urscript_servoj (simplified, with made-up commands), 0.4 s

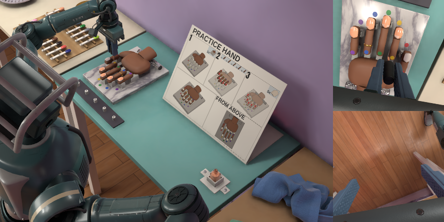R joints 117 28 68 110 65 90 38, 58 -589 950, 0 0 -100, 0 100 0, 110. L joints 96 80 -80 92 -88 106 -153, 407 492 908, -1 0 -100, -26 97 0, 18. Torso joints 249. Base. Camera 32 -912 2045, 27 65 -72, 91 -41 -3
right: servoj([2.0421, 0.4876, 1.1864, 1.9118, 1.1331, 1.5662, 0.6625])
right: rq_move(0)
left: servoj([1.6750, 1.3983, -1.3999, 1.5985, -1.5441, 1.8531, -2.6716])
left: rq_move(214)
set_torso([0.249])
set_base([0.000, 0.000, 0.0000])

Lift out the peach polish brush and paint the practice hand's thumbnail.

left: servoj([1.6466, 1.4406, -1.3983, 1.5055, -1.5850, 1.8284, -2.8142])
left: rq_move(237)
set_base([0.000, 0.000, 0.0001])
